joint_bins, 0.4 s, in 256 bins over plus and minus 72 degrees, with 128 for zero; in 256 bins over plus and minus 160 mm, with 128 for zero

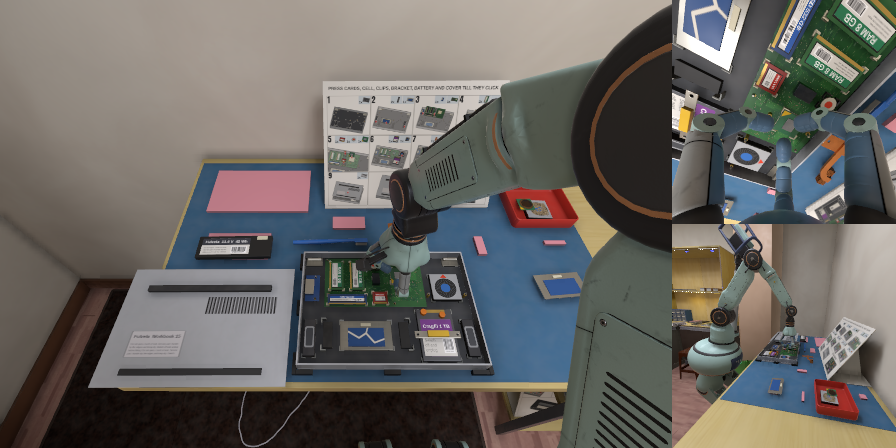R joints -12 18 119 -4 34 16, 384 86 49, 0 0 -100, 100 -1 0, 25, tips 0 -21 132, 18 10 132, -18 10 132. Torso joints 230. Base. Head 0 52. Camera 50 210 648, 62 0 -79, 0 -100 0

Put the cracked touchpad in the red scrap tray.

110 120 145 121 120 152 30 128 130 127 126 128 127 130 127 127 128 128 128 128 128 128
